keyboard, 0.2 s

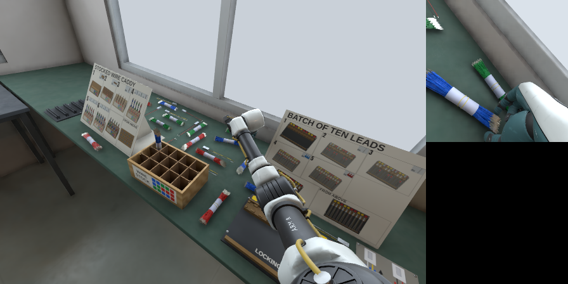R 193 541 701, 0 100 0, 22 0 98, 18, tips 15 24 125, 15 70 126, 7 43 74, -10 40 66, -21 39 60. Base. Head -40 32. Camera 1338, 5 61 79, 100 -9 0

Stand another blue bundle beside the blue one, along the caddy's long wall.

> x7 index 0 -1 0
